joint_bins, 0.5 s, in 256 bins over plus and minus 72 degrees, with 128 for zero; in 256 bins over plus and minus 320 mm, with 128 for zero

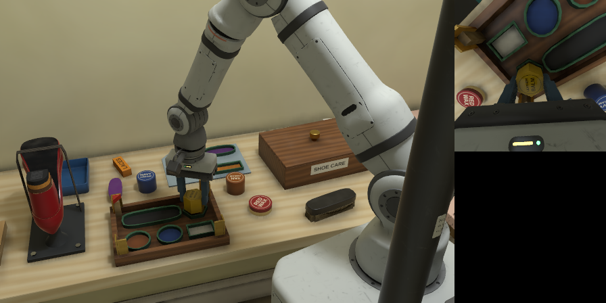R joints -25 38 113 0 28 67, 500 207 51, 0 0 -100, 67 75 0, 44. Torso joints 483. Base. Camera -360 538 769, 75 -37 -54, -46 -89 -2

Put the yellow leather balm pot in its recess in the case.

128 131 128 128 126 128 94 128 128 128 128
